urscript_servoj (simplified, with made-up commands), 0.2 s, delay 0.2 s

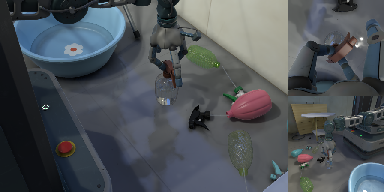R joints 17 76 97 8 16 73 172, 151 -591 167, -8 -2 -100, 18 98 -4, 14, tips 0 -17 154, 98 0 156, 0 16 155, -97 0 156. Torso joints 17. Camera -624 -83 966, 62 -33 -72, -47 -88 0
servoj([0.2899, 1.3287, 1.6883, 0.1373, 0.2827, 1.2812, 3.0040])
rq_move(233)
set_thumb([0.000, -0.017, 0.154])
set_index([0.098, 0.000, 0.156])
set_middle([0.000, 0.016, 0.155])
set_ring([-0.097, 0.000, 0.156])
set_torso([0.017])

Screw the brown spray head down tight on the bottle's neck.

servoj([0.3188, 1.2917, 1.7600, 0.0572, 0.3283, 1.2953, 3.0080])
rq_move(255)
set_thumb([0.000, 0.008, 0.140])
set_index([0.098, 0.000, 0.155])
set_middle([0.000, -0.023, 0.127])
